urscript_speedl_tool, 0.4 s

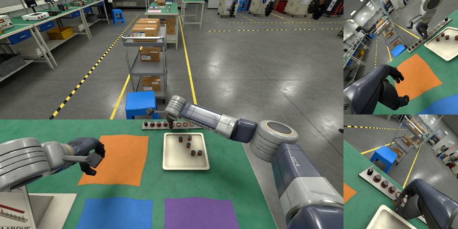R -4 553 515, 0 100 -1, -6 1 100, 6, tips 15 32 124, 15 62 125, 7 45 63, -10 43 56, -22 42 51. L -240 438 241, 0 100 0, 0 0 -100, 42, tips 15 -18 125, 23 -75 125, 6 -75 125, -10 -40 66, -21 -39 60. Base. Head 0 43. Camera 611, 0 68 73, 100 0 0

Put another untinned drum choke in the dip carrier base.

speedl(in_tool([-0.012, 0.047, -0.001, 0.01, 0.00, -0.68]), a=5) # right
rq_move(255) # right
set_thumb([0.000, 0.000, 0.000]) # right
set_index([0.000, 0.000, 0.000]) # right
set_middle([0.000, 0.000, 0.000]) # right
set_ring([0.000, 0.000, 0.000]) # right
set_little([0.000, 0.000, 0.000]) # right
speedl(in_tool([0.000, -0.001, 0.000, 0.00, 0.00, 0.00]), a=5) # left
rq_move(144) # left
set_thumb([0.000, 0.000, 0.000]) # left
set_index([0.000, 0.000, 0.000]) # left
set_middle([0.000, 0.000, 0.000]) # left
set_ring([0.000, 0.000, 0.000]) # left
set_little([0.000, 0.000, 0.000]) # left
set_base([0.000, 0.000, 0.000])
set_head([0.00, 0.00])
